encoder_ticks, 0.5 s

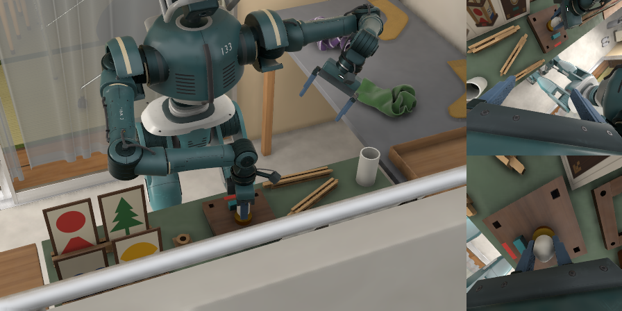R joints 79 15 -94 98 -101 85 8, 403 2 73, 0 0 -100, 97 -25 0, 33. L joints 74 90 -53 126 -52 90 -2, 295 277 289, -6 -50 -86, -68 -62 40, 110. Torso joints 374. Base. Camera 1559 -474 1378, -70 27 -66, 36 93 0
2950,2223,983,3162,897,3015,2139,33,2894,3074,1443,3477,1460,3075,2023,110,374,0,0,2048

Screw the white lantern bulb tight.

2951,2223,981,3162,898,3015,2120,52,2894,3074,1443,3477,1460,3075,2023,110,374,0,0,2048
